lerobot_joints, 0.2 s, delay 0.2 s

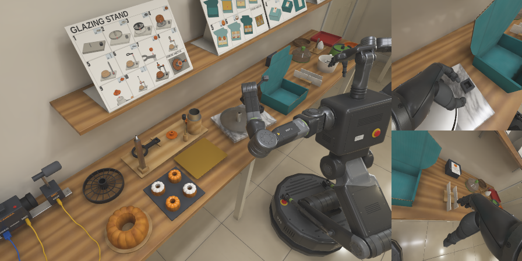R joints 15 139 40 131 114 -61 67, 399 -175 192, 0 0 -100, 100 0 0, 96, tips 15 -12 123, 21 106 124, 4 106 125, -13 107 122, -28 104 102. L joints 91 108 -58 125 117 -65 33, 375 351 92, -14 -52 -85, -98 -3 18, 46, tips 15 -13 124, 22 -67 124, 6 -81 125, -10 -40 66, -21 -39 60. Torso joints 114. Base. Camera -596 1042 987, 68 -24 -69, -33 -94 0
{"right_j1.pos": 14.7, "right_j2.pos": 138.9, "right_j3.pos": 40.3, "right_j4.pos": 131.0, "right_j5.pos": 113.8, "right_j6.pos": -60.6, "right_j7.pos": 66.8, "right_grip.pos": 100, "right_thumb_x.pos": 14.9, "right_thumb_y.pos": -12.0, "right_thumb_z.pos": 123.1, "right_index_x.pos": 21.1, "right_index_y.pos": 105.6, "right_index_z.pos": 124.2, "right_middle_x.pos": 3.9, "right_middle_y.pos": 106.3, "right_middle_z.pos": 125.3, "right_ring_x.pos": -12.5, "right_ring_y.pos": 106.7, "right_ring_z.pos": 121.6, "right_little_x.pos": -28.2, "right_little_y.pos": 104.4, "right_little_z.pos": 102.2, "left_j1.pos": 90.7, "left_j2.pos": 107.7, "left_j3.pos": -58.2, "left_j4.pos": 124.7, "left_j5.pos": 116.9, "left_j6.pos": -64.9, "left_j7.pos": 32.9, "left_grip.pos": 48, "left_thumb_x.pos": 15.2, "left_thumb_y.pos": -12.7, "left_thumb_z.pos": 124.0, "left_index_x.pos": 22.0, "left_index_y.pos": -67.0, "left_index_z.pos": 123.8, "left_middle_x.pos": 6.3, "left_middle_y.pos": -81.3, "left_middle_z.pos": 125.2, "left_ring_x.pos": -9.6, "left_ring_y.pos": -40.0, "left_ring_z.pos": 66.3, "left_little_x.pos": -21.1, "left_little_y.pos": -39.1, "left_little_z.pos": 59.6, "t1.pos": 113.8, "forward.pos": 0.0, "left.pos": 0.0, "turn_left.pos": 0.0}

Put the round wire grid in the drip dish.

{"right_j1.pos": 14.7, "right_j2.pos": 138.9, "right_j3.pos": 40.3, "right_j4.pos": 131.0, "right_j5.pos": 113.8, "right_j6.pos": -60.6, "right_j7.pos": 66.8, "right_grip.pos": 100, "right_thumb_x.pos": 14.9, "right_thumb_y.pos": -12.0, "right_thumb_z.pos": 123.1, "right_index_x.pos": 21.1, "right_index_y.pos": 105.6, "right_index_z.pos": 124.3, "right_middle_x.pos": 3.9, "right_middle_y.pos": 106.3, "right_middle_z.pos": 125.3, "right_ring_x.pos": -12.6, "right_ring_y.pos": 106.7, "right_ring_z.pos": 121.6, "right_little_x.pos": -28.2, "right_little_y.pos": 104.3, "right_little_z.pos": 102.2, "left_j1.pos": 91.9, "left_j2.pos": 98.1, "left_j3.pos": -41.5, "left_j4.pos": 118.6, "left_j5.pos": 113.8, "left_j6.pos": -80.3, "left_j7.pos": 48.4, "left_grip.pos": 56, "left_thumb_x.pos": 15.2, "left_thumb_y.pos": -13.1, "left_thumb_z.pos": 124.0, "left_index_x.pos": 23.8, "left_index_y.pos": -81.1, "left_index_z.pos": 125.6, "left_middle_x.pos": 6.4, "left_middle_y.pos": -81.3, "left_middle_z.pos": 125.1, "left_ring_x.pos": -10.4, "left_ring_y.pos": -40.0, "left_ring_z.pos": 65.8, "left_little_x.pos": -20.8, "left_little_y.pos": -39.2, "left_little_z.pos": 59.6, "t1.pos": 113.7, "forward.pos": 0.1, "left.pos": -0.1, "turn_left.pos": 0.0}
